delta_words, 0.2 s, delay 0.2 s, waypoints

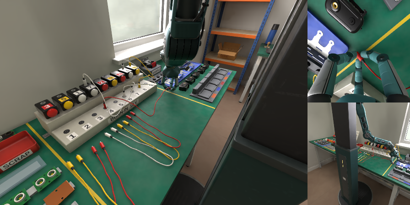R 106 416 742, 4 99 11, -36 11 -93, 12, tips 0 -14 152, 13 7 152, -12 7 152. Base. Camera 442, 1 58 82, 100 -2 0

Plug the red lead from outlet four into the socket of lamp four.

R right 1 up 4 away 1 tipnear 6 ccw 1 tipleft 2 close 12t500501499i497498498m503498498 B500500500
